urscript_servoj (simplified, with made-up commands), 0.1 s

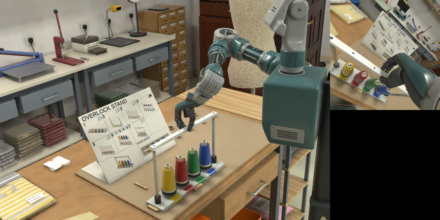R joints 104 23 -100 130 64 -96 118, 421 22 267, 1 1 -100, 98 -20 1, 13, tips 15 32 124, 24 60 125, 5 59 125, -10 43 56, -22 41 51. Torso joints 768. Base. Camera -174 1250 941, 44 -80 -40, -89 -46 -6
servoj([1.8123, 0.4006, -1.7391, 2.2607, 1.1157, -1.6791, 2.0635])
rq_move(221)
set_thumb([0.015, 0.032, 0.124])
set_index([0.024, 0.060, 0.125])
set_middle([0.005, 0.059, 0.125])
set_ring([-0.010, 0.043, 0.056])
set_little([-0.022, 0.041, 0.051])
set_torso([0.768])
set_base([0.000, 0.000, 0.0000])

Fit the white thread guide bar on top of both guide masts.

servoj([1.8041, 0.3993, -1.7470, 2.2647, 1.1032, -1.6781, 2.0707])
rq_move(255)
set_thumb([0.015, 0.052, 0.117])
set_index([0.023, 0.052, 0.122])
set_middle([0.005, 0.047, 0.119])
set_little([-0.021, 0.041, 0.052])
